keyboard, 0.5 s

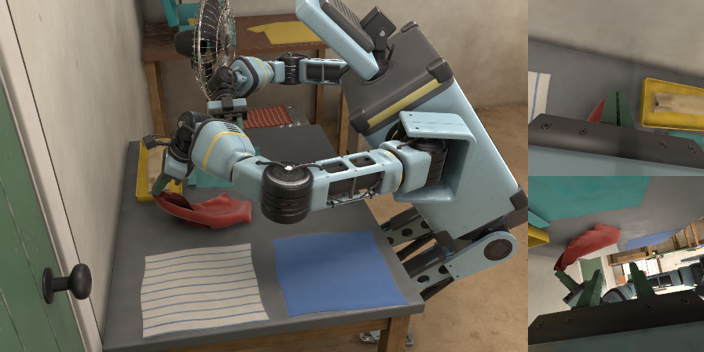R -102 659 1258, 16 47 -87, 98 -1 18, 44. L -281 693 1060, -56 83 4, -10 -11 99, 2. Base. Camera 1554, -1 53 85, 100 2 0

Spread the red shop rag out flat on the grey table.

R> d13 r3 s1 i3 q3 j11 L> d20 r48 w5 i6 q7
